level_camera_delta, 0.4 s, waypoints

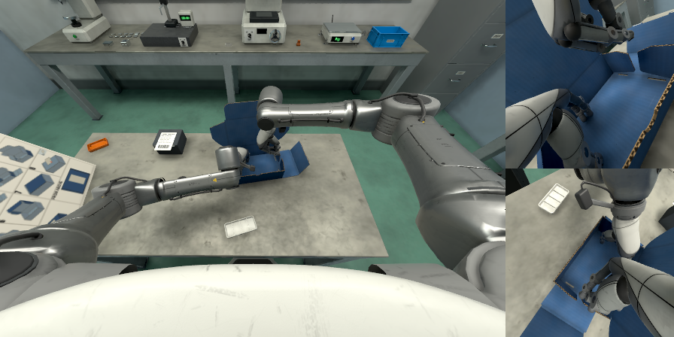R 107 555 469, 64 76 10, -75 65 -11, 0, tips 20 59 129, 30 57 136, 5 42 128, -11 46 63. L -45 659 453, 0 100 0, -22 1 -98, 66, tips 12 -9 133, 26 -93 135, 7 -91 134, -11 -44 70. Base. Head 0 56. Camera 676, 0 83 56, 100 0 0

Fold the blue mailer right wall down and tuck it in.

R520500505497499518501t494475505i497515501m502525506r500499505 L496518498500499500502t500501501i500500500m500497501r500500500 B500500500
